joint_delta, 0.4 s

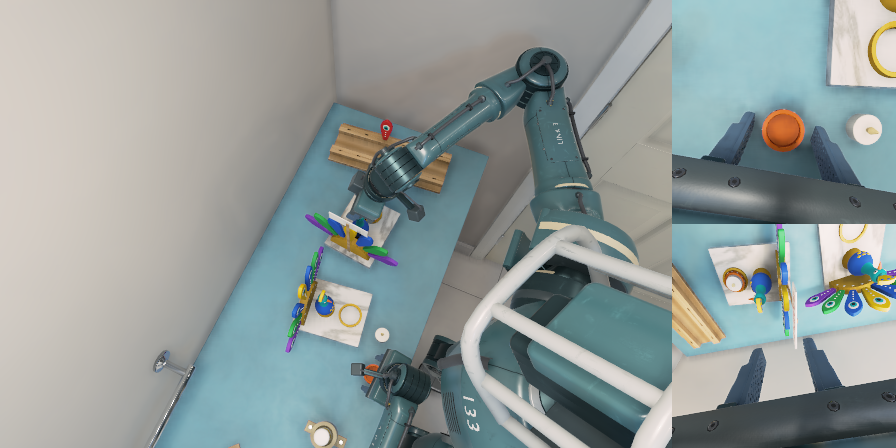R joints 96 67 -96 130 74 -78 62, 414 -246 271, 35 2 -94, -6 100 0, 43. L joints 25 23 -87 120 7 -96 -94, 253 28 21, 34 -2 -94, -5 -100 0, 64. Torso joints 487. Base. Camera 253 124 1163, 19 -32 -93, -91 -42 -4

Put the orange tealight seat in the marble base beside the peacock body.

R509531511493521493460500 L500500500499500500500500
